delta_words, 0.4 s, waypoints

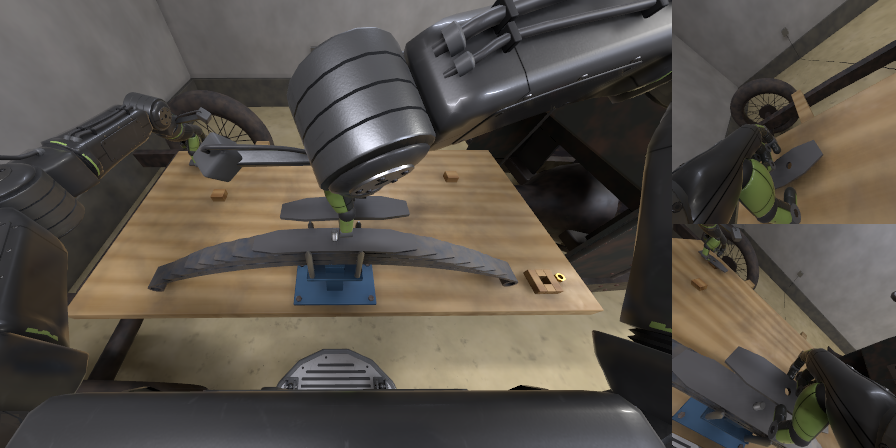R 13 261 224, 9 100 -1, -1 1 100, 23, tips 16 21 106, 16 74 108, 6 45 63, -10 43 56, -22 42 51. L -410 430 595, 0 100 0, 18 0 -98, 33, tips 15 -14 109, 15 -80 110, 6 -43 74, -10 -40 66, -21 -39 59. Base. Head 0 52. Camera 467, 0 79 61, 100 0 0

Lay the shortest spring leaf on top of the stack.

R left 8 down 3 near 13 tipaway 0 close 15t501518493i503481492m500500500r500499500l501500500 L right 0 open 1i500500500m500500500r500500500l500500500
